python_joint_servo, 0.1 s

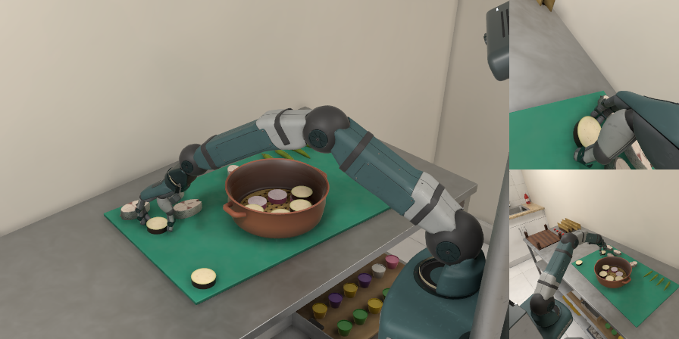R joints -4 51 70 21 0, 780 66 26, 0 0 -100, 100 7 0, 60, tips 16 9 125, 21 87 126, 4 81 126. Torso joints 586. Base. Camera -178 1218 1080, 43 -74 -52, -86 -50 0
arm.servo_j([-0.071, 0.899, 1.230, 0.369, -0.001])
arm.gripper.move(0.060)
arm.move_thumb(0.016, 0.009, 0.125)
arm.move_index(0.021, 0.087, 0.126)
arm.move_middle(0.004, 0.081, 0.126)
torso.move(0.586)
base.move(0.000, 0.000, 0.000)

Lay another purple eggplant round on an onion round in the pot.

arm.gripper.move(0.052)
arm.move_thumb(0.015, 0.013, 0.125)
arm.move_index(0.021, 0.084, 0.126)
arm.move_middle(0.004, 0.075, 0.126)
